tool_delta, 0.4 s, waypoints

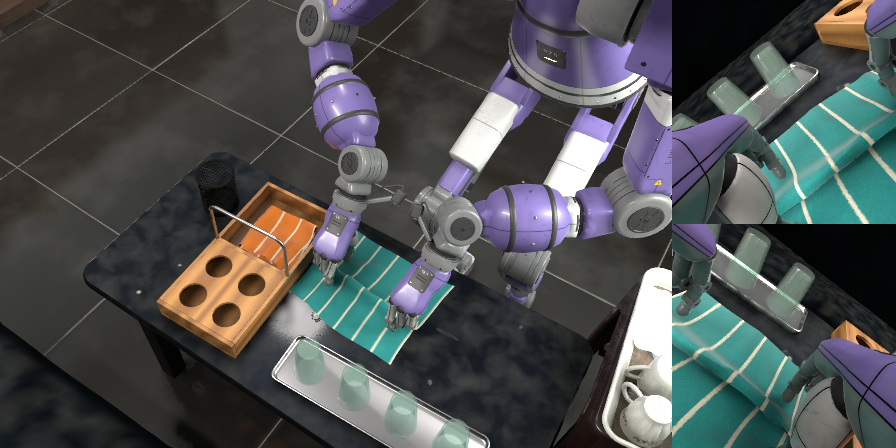R 5 1031 697, 0 100 0, -54 0 -84, 31, tips 15 15 124, 15 79 126, 7 44 74, -10 40 66. L 128 1032 595, 0 100 0, 65 0 76, 31, tips 15 -15 125, 15 -78 125, 6 -44 74, -10 -40 66. Base. Camera 1485, 0 79 62, 100 0 0

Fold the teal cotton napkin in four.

R500500503500500500503t500496500i500504500m500500500r500500499 L500500502500500500503t501504500i500496500m500500500r500500500 B500500500
